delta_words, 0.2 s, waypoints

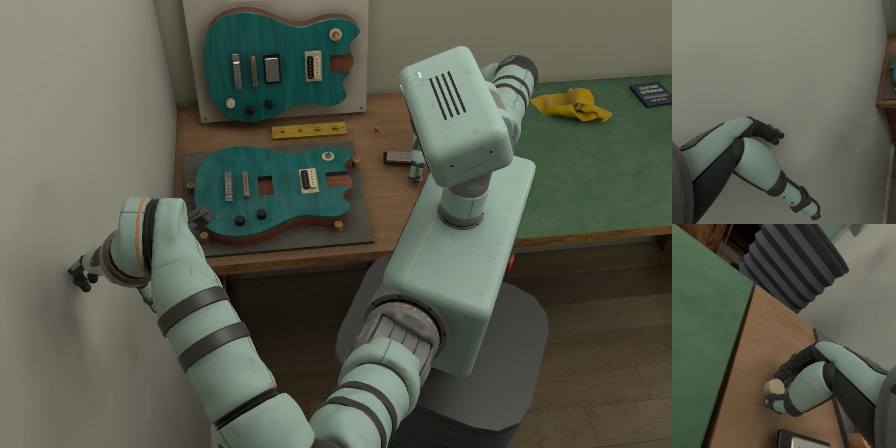R 239 1218 1201, 0 100 0, -39 0 -92, 19, tips 13 21 105, 18 53 106, 4 52 106. L -257 679 456, 0 100 0, 92 0 -39, 81, tips 13 10 103, 18 -89 104, 4 -90 105. Base. Camera 1223, 1 76 65, 100 -2 0

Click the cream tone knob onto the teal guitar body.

R left 1 up 6 close 19t502523492i499485495m500495497 L tipaway 0m500500500 B500500500
